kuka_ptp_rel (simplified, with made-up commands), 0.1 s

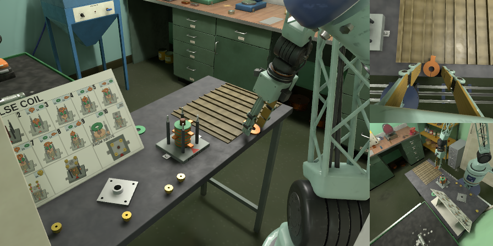R joints 63 22 136 45 17 -87, 351 -468 28, 26 -6 -96, -30 -95 -3, 73. Torso joints 15. Base. Camera 57 509 693, 44 -71 -55, -85 -53 0

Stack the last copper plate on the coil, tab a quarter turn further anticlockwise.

GRIP(45.9)
